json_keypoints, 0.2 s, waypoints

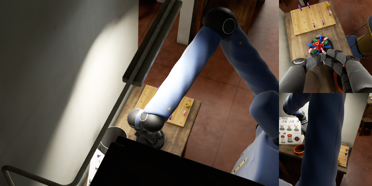R 548 84 110, -3 -40 -91, -98 20 -6, 0, tips 0 -11 175, 15 14 178, -15 7 176. Camera 110 1013 1655, 30 -56 -78, -87 -49 2
{"arm": {"points": [551.4, 132.2, 219.9, 557.9, 81.6, 110.8, 538.3, 85.6, 109.6], "thumb": [0.0, -11.2, 174.6], "index": [15.2, 14.1, 177.9], "middle": [-15.2, 6.7, 175.6]}}

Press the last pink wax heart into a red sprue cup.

{"arm": {"points": [542.0, 127.0, 240.9, 550.0, 77.4, 131.3, 527.2, 82.2, 130.0], "thumb": [0.0, -13.7, 175.6], "index": [15.2, 13.9, 177.5], "middle": [-15.2, 12.4, 177.1]}}
